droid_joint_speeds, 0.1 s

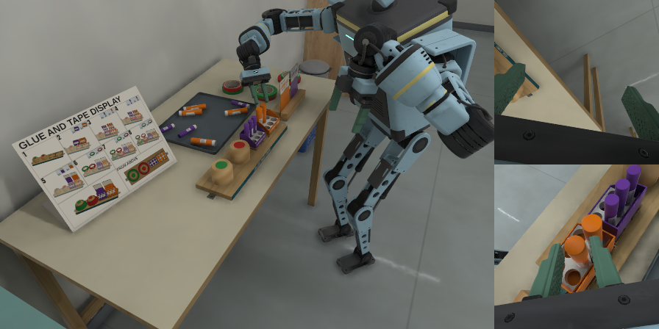R joints 94 53 -82 108 113 -50 133, 466 -109 134, 1 76 -65, 100 -2 -1, 30. L joints 103 67 -47 123 97 -115 55, 394 341 307, 20 1 -98, 0 100 1, 110. Torso joints 456. Base. Camera 893 1046 833, -23 -74 -64, -95 32 -3

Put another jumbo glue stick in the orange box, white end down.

[0.17, 0.12, 0.11, 0.04, -0.04, -0.31, -0.26, 0.72, 0.00, 0.00, 0.00, 0.00, 0.00, 0.00, 0.00, 0.00, 0.001, 0.000, 0.000, 0.00]
